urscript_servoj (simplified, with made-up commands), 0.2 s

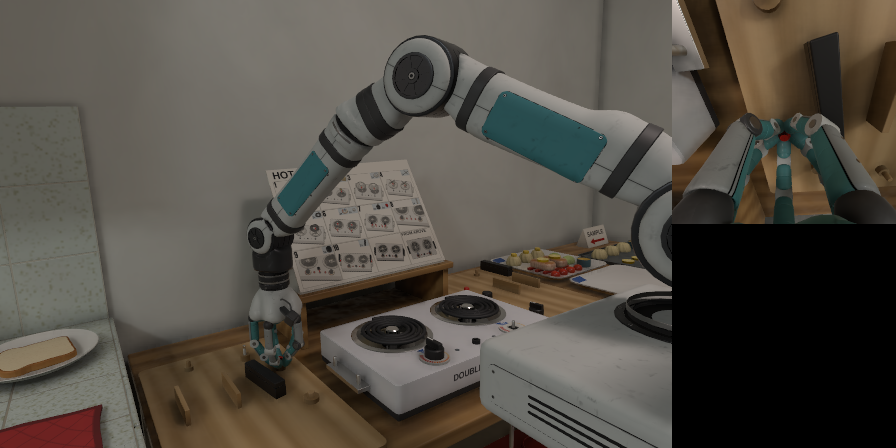R joints -25 52 80 0 48 -6, 632 267 32, 0 0 -100, 86 52 0, 10, tips 0 -12 145, 12 -4 145, 8 11 146, -8 11 145, -12 -4 146. Torso joints 694. Base. Camera -159 554 446, 87 -47 -18, -48 -87 -5
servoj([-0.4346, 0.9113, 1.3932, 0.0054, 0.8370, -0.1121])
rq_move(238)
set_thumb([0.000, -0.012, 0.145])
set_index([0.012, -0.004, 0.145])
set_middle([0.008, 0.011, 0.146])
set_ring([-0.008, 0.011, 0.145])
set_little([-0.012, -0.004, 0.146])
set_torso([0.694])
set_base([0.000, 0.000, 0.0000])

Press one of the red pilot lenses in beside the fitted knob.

servoj([-0.4345, 0.8895, 1.3985, 0.0051, 0.8543, -0.1119])
rq_move(255)
set_thumb([0.000, -0.006, 0.142])
set_index([0.003, 0.000, 0.140])
set_middle([0.001, 0.002, 0.140])
set_ring([-0.001, 0.003, 0.140])
set_little([-0.002, 0.000, 0.139])
set_base([0.000, 0.000, 0.0001])
